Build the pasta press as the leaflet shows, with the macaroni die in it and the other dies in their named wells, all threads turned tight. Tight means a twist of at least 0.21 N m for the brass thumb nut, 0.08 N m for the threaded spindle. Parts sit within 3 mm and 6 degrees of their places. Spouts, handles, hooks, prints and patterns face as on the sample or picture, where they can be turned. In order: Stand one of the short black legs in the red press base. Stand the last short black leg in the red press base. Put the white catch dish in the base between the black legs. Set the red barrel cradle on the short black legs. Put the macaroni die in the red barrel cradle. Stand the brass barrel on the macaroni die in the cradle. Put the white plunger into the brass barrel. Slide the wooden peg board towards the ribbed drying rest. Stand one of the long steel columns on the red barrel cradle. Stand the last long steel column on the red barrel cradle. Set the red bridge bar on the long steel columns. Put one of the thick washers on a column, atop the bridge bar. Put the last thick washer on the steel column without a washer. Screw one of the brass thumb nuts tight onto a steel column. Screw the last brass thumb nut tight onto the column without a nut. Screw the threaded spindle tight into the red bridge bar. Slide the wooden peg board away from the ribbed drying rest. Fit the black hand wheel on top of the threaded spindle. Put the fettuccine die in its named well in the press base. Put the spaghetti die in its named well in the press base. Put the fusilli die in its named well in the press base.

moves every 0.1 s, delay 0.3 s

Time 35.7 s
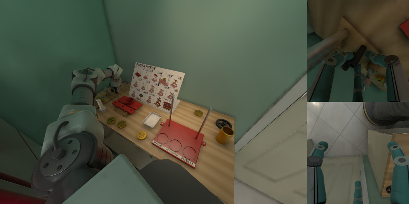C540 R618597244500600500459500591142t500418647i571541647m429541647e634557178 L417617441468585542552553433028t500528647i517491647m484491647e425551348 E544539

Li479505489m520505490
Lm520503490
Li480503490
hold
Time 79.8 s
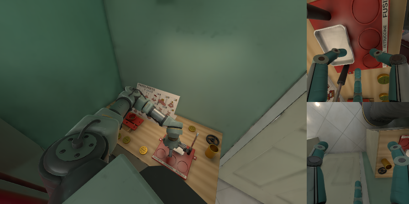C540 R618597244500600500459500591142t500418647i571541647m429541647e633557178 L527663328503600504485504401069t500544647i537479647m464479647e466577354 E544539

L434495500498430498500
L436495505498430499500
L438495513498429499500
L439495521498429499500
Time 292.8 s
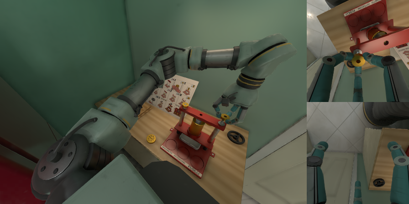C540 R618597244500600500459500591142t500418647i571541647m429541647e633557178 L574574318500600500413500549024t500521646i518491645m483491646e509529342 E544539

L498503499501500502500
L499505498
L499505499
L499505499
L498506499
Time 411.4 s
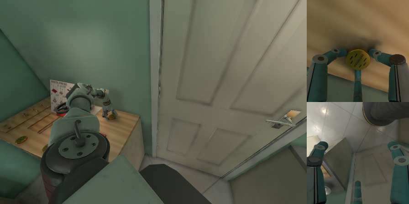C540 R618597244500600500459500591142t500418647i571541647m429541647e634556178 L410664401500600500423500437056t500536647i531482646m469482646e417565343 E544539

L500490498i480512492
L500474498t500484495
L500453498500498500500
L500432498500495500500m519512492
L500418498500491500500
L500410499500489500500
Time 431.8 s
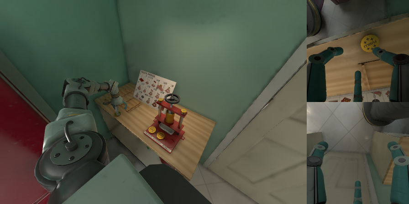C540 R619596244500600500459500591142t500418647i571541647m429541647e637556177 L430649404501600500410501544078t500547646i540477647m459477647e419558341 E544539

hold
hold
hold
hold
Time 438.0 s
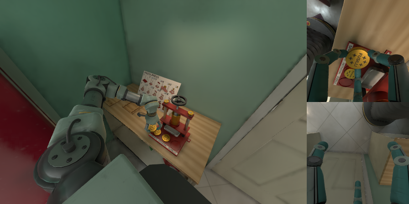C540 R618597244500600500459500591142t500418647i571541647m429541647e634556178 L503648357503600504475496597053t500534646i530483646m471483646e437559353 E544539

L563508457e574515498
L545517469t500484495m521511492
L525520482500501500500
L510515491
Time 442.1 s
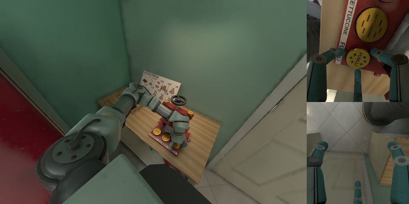C540 R618597244500600500459500591142t500418647i571541647m429541647e633556178 L538659335503600505482496598067t500542646i536479646m464479646e476571355 E544539

L491465500
L472455505
L450453509
L433457513
L423461515
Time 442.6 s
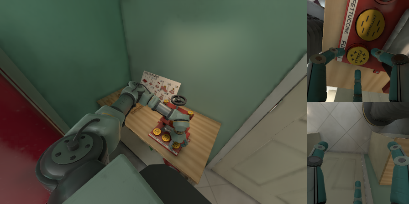C540 R618597244500600500459500591142t500418647i571541647m429541647e633556178 L537654334503600505482496598069t500543646i537479646m464479646e475568355 E544539

L420464516e412472489
L419466516
L420466516
L425468514
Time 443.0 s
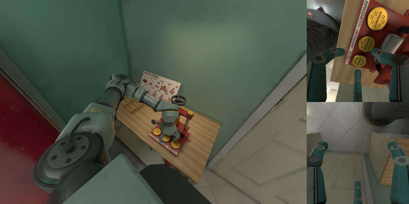C540 R618597244500600500459500591142t500418647i571541647m429541647e633556178 L520640338504600505482495598069t500543646i537479646m464479646e454559357 E544539

L436473512
L452480508
L471487505
hold
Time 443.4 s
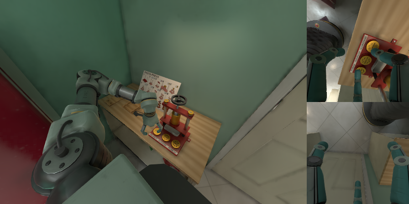C540 R618596244500600500459500591142t500418647i571541647m429541647e634556178 L495629344504600505482496598069t500543646i537479646m464479646e425551349 E544539

L495497500
hold
hold
hold
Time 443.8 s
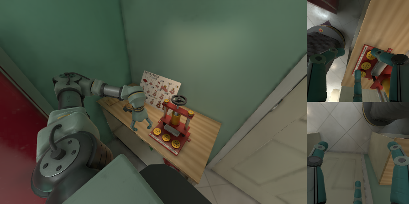C540 R618596244500600500459500591142t500418647i571541647m429541647e634556178 L483624346504600505482496598069t500543646i537479646m464479646e412552341 E544539

hold
hold
hold
hold
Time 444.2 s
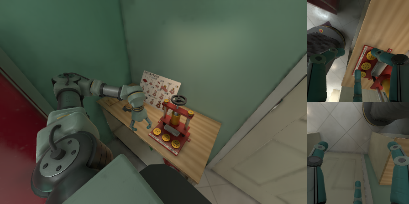C540 R618596244500600500459500591142t500418647i571541647m429541647e634556178 L482624346503600505482496598069t500543646i537479646m464479646e411552340 E544539

hold
hold
hold
hold
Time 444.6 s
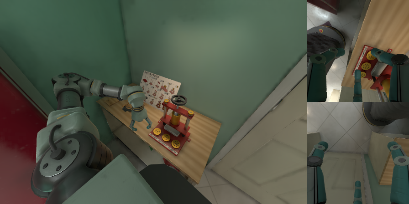C540 R618596244500600500459500591142t500418647i571541647m429541647e634556178 L482624346503600505482496598069t500543646i537479646m464479646e411552341 E544539

hold
hold
hold
hold
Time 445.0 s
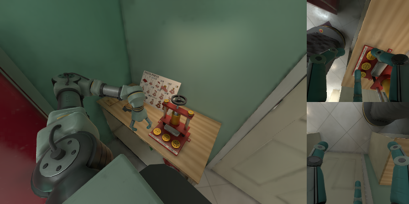C540 R618596244500600500459500591142t500418647i571541647m429541647e634556178 L482624346503600505482496598069t500543646i537479646m464479646e411552341 E544539

done
